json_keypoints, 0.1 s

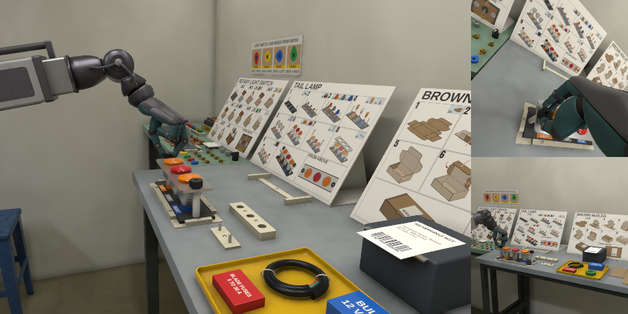R 641 141 90, 0 1 -100, 100 -4 0, 17, tips 14 31 121, 24 63 123, 7 63 123, -8 28 67, -17 30 59. Base. Camera 727 -732 282, 9 97 -23, 100 -9 3
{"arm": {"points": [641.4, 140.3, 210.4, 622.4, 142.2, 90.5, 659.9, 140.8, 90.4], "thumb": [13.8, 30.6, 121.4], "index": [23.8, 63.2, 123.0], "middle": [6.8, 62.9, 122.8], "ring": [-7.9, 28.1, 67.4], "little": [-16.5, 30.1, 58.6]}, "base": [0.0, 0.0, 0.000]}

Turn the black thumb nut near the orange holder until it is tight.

{"arm": {"points": [640.9, 142.0, 210.4, 630.6, 147.8, 90.4, 650.5, 136.8, 90.3], "thumb": [16.7, 41.7, 117.5], "index": [22.6, 54.9, 120.9], "middle": [6.3, 55.6, 119.8], "ring": [-8.0, 28.5, 64.3], "little": [-16.4, 31.1, 57.2]}, "base": [-0.1, 0.0, 0.000]}
